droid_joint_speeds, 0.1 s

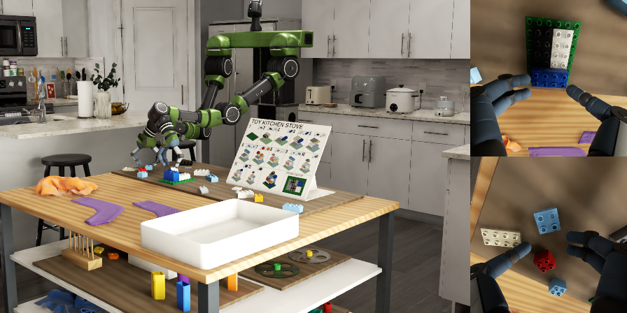R joints -16 28 84 144 93 58, 647 -128 907, 0 -1 -100, -64 77 0, 49, tips 0 -34 131, 12 32 131, -12 33 132. L joints -14 52 48 138 107 93, 725 136 949, -1 2 -100, 1 100 2, 51, tips 0 35 132, 12 -33 133, -12 -33 132. Torso joints 609. Base. Camera 2243 1942 1410, -72 -68 -18, -69 73 0

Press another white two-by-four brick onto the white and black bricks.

[0.00, 0.00, 0.00, 0.00, 0.00, 0.00, 0.61, 0.000, 0.000, 0.000, 0.000, 0.000, 0.000, 0.000, 0.000, 0.000, 0.00, 0.00, 0.00, 0.00, 0.00, 0.00, 0.58, 0.000, 0.000, 0.000, 0.000, 0.000, 0.000, 0.000, -0.010, 0.005, 0.000, 0.000, 0.000, 0.00]
